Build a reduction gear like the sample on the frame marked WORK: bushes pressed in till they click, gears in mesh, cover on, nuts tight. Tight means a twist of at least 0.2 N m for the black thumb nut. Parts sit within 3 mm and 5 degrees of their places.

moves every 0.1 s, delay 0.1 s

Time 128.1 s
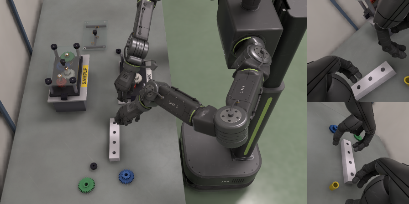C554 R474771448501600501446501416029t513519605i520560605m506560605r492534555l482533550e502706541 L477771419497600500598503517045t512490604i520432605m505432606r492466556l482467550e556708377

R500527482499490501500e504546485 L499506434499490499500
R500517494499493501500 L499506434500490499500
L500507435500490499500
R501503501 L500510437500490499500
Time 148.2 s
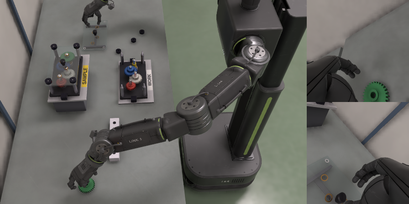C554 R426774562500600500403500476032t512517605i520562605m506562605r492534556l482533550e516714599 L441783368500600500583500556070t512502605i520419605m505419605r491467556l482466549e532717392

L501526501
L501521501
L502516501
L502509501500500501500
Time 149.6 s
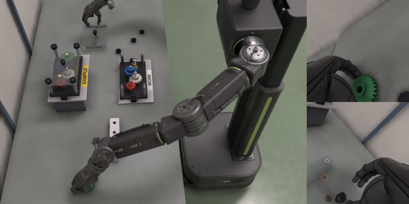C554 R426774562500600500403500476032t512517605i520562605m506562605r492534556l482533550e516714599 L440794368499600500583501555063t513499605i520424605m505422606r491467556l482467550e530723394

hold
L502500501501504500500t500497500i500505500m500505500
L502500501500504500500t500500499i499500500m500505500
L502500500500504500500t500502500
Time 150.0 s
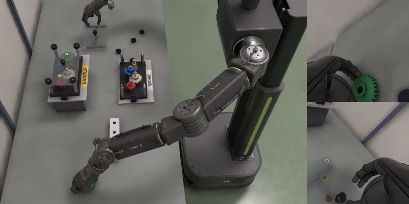C554 R426774562500600500403500476032t512517605i520562605m506562605r492534556l482533550e516714599 L440794368500600500586500552057t513496605i520428605m505425605r491467556l482467550e530724394

L502500501500503500500m500505500
L502500501500503500500m501505500
L502499501500503500500
L502496501500505500500t500501500m500505500
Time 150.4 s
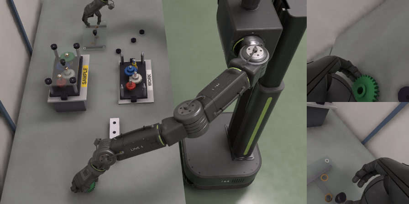C554 R426774562500600500403500476032t512517605i520562605m506562605r492534556l482533550e516714599 L440794368500600500588500548057t512499605i519428605m505429605r491467556l482467550e531724394

L502490501500506500500t500496500i500502500m500501500
L502477503500507500500t500490501i500504500m500502500r500500498l500500499e505487495
L503464507501507500500t501484500i500507500m500504499l500500498
L507453518500507500500m500506499r500500497l501500498
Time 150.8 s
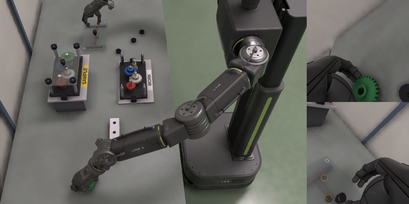C554 R426774562501600500403500476032t512517605i520562605m506562605r492534556l482533550e516714599 L440792368500600500590500543055t512498605i519429605m505430605r491467556l482467550e532723392

L511448531500507500500i500506500m500508499l501500498
L515452546500507500500r500500497l501500498
L518461557501507500500m500508498e518473488
L520471565501507499500r500500498l500500498e513477493
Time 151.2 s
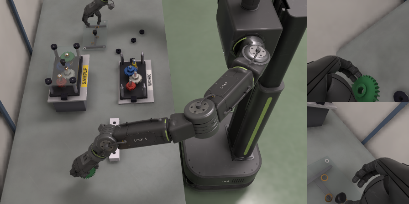C554 R426774562501600500403500476032t512517605i520562605m506562605r492534556l482533550e516714599 L443776377499600500594501535053t513496605i520430606m505431605r491467553l483467547e538713387

L521479568500507499500t500488500r500500498l500500498
L521484570500507499500
L521488571500507500500m500507499r500500498l500499498
L522491571501507500500e494490506
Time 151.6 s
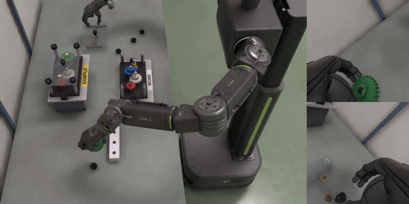C554 R426774562501600500403500476032t512517605i520562605m506562605r492534556l482533550e516714599 L449768401500600499596501527053t513496605i520431606m505431605r492467550l482467545e543706385

L522492572501507500500e490490509
L522494572501507499500r500499499l500499499e485491513
L521495572501507499500e482491516
L521496571501507499500e479492519
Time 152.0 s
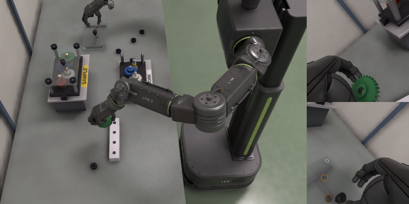C554 R426774562501600500403500476032t512517605i520562605m506562605r492534556l482533550e516714599 L455765421499600500598501520053t513496605i520431606m505431605r492467549l482466543e541703386

L521497571500507500500e477491522
L522497571500507500500r500499499e474491527
L522498571500507500500
L522498571501507499500
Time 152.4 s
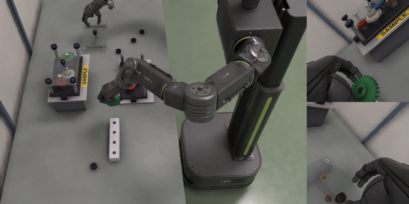C554 R426774562501600500403500476032t512517605i520562605m506562605r492534556l482533550e516714599 L462764448500600499599501512053t513496605i520431606m505431605r492466548l482465543e531699395

L521499571501507499500
L522500570501507500500e471496542
L521500570500507500500e472494545
L522500570500508500500e474495548
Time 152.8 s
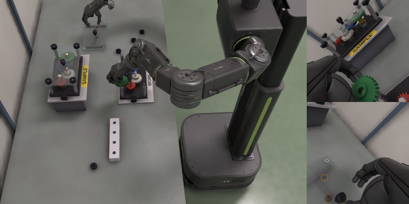C554 R426774563501600500403500476032t512517605i520562605m506562605r492534556l482533550e516714599 L467764469500600500600500505053t513496605i520431606m505431605r492465547l482465543e524698404

L521500570500508500500e476497550
L520502566501507500500e479501550
L518503560501507500500e483502546
L515505547501506500500
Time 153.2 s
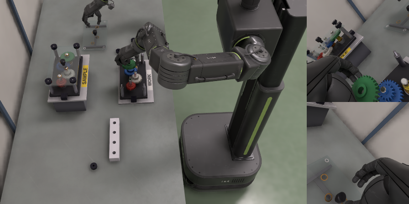C554 R426774563500600500403500476032t512517605i520562605m506562605r492534556l482533550e516714599 L474765495500600499600500496053t513496605i520431606m505431605r492465547l482465543e514697425

L511506533501505500500
L507504517
L504502507
L502500501500501500500
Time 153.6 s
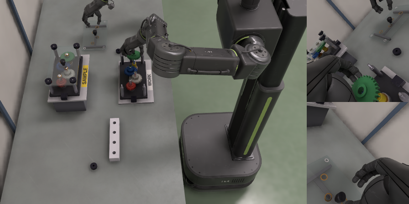C554 R426774563501600500403500476032t512517605i520562605m506562605r492534556l482533550e516714599 L477767506500600500600500490053t513496605i520431606m505431605r492465547l482465543e512698432

hold
hold
hold
R502510499 L500507498501502501500
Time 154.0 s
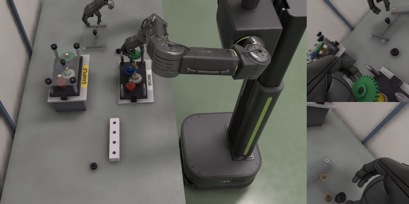C554 R426774563500600500403500476032t512517605i520562605m506562605r492534556l482533550e516714599 L477767506500600500599500490053t513496605i520431606m505431605r492465547l482465543e512698432

R502519498501500501500 L498514497501503501500
R502526498 L498516497
R501526498 L499513497
R501522499e496509494 L501509498
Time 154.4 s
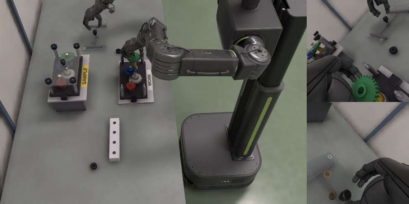C554 R426781562500600500403500476032t512517605i520562605m506562605r492534556l482533550e515716599 L476771505500600500599500487053t513496605i520431606m505431605r492465547l482465543e511701431

R501516499e496506494 L501508499500500501500
R502509499 L502509499
L501510499
L501509499
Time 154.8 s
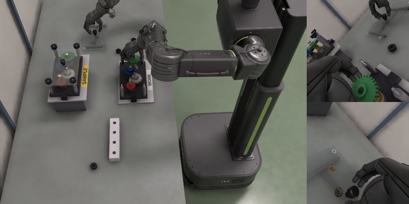C554 R426786562500600500403500476032t512517605i520562605m506562605r492534556l482533550e514718597 L476774505499600500599501487053t513496605i520431606m505431605r492465547l482465543e511703431

L501507499501501500500
L501504499501505500500
L501503499500509500500
L501501499500512500500
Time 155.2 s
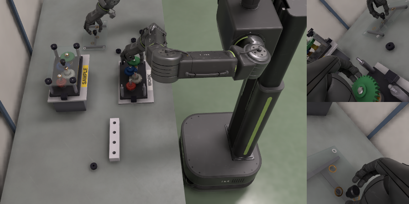C554 R426786563500600500403500476032t512517605i520562605m506562605r492534556l482533550e514718597 L476776505499600501599501483053t513496605i520431606m505431605r492465547l482465543e511705430

L501501499500513500500e502498494
L501501499500513500500
L501502499500513500500
L501504499
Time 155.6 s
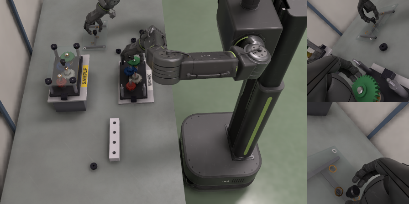C554 R427786563500600500403500476032t512517605i520562605m506562605r492534556l482533550e514719597 L476777505499600501595501470053t514496605i520431606m505431605r492465547l482465543e511704429

L501507499
Lt498487499i499505499r500499499
hold
hold
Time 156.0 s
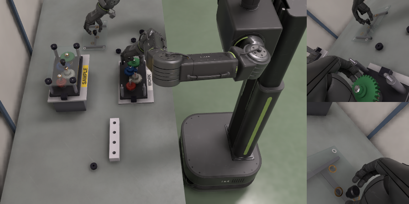C554 R426786563500600500403500476032t512517605i520562605m506562605r492534556l482533550e514719597 L476779505500600501594501465053t513496605i520431605m505431605r492465547l482465543e511705427

hold
hold
hold
Lt501487500r499499500
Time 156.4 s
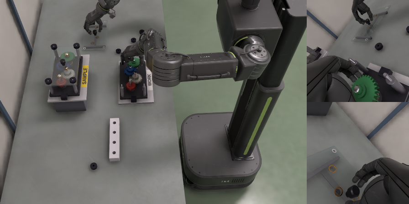C554 R426786563500600500403500476032t512517605i520562605m506562605r492534556l482533550e514719597 L476779505499600501594501465053t512496604i520431605m505431605r492465547l482465543e511705428

L501500498
L500500497
hold
hold
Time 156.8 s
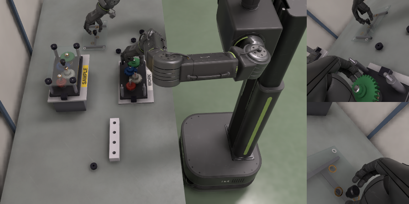C554 R426786563500600500403500476032t512517605i520562605m506562605r492534556l482533550e514719597 L476779505499600501594501465053t513496604i520431605m505431605r491464547l482465543e511705427

hold
Rt500505500i499495500m500495500 L501499498t499493500i499503500m500504499
R501499498 L501498498t500499500i500501500m500501500
Rt500505500i500495500m500495500 L501497498t500501500i500499500m500499500
Rt500505500i500495500m500495500 L501495499t500502500i500498500m500498500
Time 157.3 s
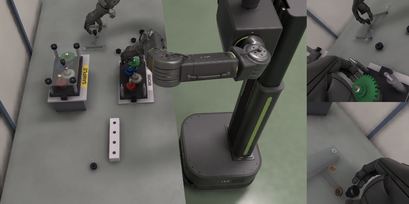C554 R426786563500600500403500476026t512520605i520558605m506559605r492534556l482533550e514719597 L476779505500600501594501465054t514497604i520430605m505431605r491464547l482465543e512705427

R501498499t500504500i500495500m500495500 L501492499t499502500i500498500m500498500
Rt500504500i500495500m500495500 L501487498t499502500i500497500m500497500
Rt500504500i500495500m500495500 L500479495500498500500t499504500i500493500m500492500r500500501l500501502
Rt500499500m500499500 L498472489500495500500t499502500r500502505l500501505
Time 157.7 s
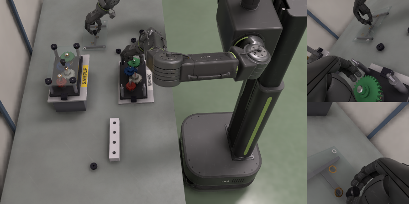C554 R426786562500600500403500476016t513524605i520553606m506553606r492534556l482533550e514719597 L476776505499600501594501465060t514500604i520427605m506428605r491464547l482465543e512703426

R502495499t500506498i499497499m499497498 L494471473500493500500t499499500r500501504l500501504e511481480
R502489499t501512496i499496498m499495497r500500498l500500498 L490474457500492500500r500502506l500500502e516483468
R502476497t502517494i499494497m499493497 L486482443500492500500l501501502e520488459
R504463494t502516495r500500497l501500498 L485488437500492500500l501501502e522495457
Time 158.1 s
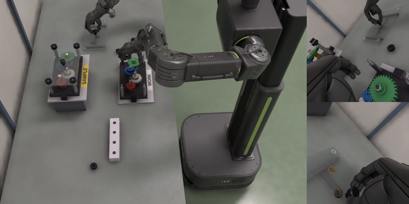C554 R426785563500600500403500476014t512525604i520551606m505552605r492534555l482533550e514718597 L474768498499600501596501471066t513500604i520422605m506421605r491465551l481466547e515698421

R510451486i499493498l501500498 L483494434500491500500r500500502l501501502e524499456
R516446478t501514496m500493497r500500498 L484498434500491500500e524503460
R524451467i498492498r500500498l500500498 L483500435500491500500l500500501e524505463
R531460457m500492497r500500498l500500498 L483502435499492500500e524506466
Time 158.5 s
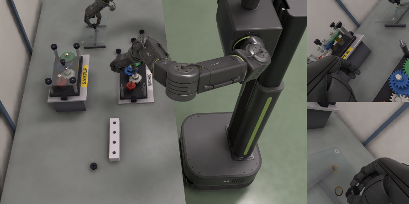C554 R428772559499600500403500476013t513527604i520552605m505552605r492534552l483533547e516711600 L469765477499600501598501480066t513500604i520422605m506421605r491466555l482468549e523697406

R536471449 L483503434499492500500e523507470
R538478445499500499500r500500498l500500498 L483504434499491500500e523508472
R539485443 L483504434500491500500e522509475
R540489443 L483505435500491500500e520508479
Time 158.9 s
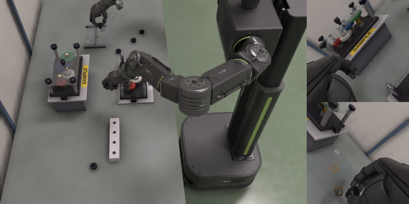C554 R439761544499600500403499476013t513526604i520551606m505552605r492533550l482533545e518704600 L463766455499600501599501490066t513500604i520422605m506421605r491466555l482468550e532699395

R541492443t500514495r500501498l500501499 L483505435499492500500
R541495443 L484506435499492500500
R541496443e485491474 L484506435499491500500
R541497443e484490470 L483507435499491500500
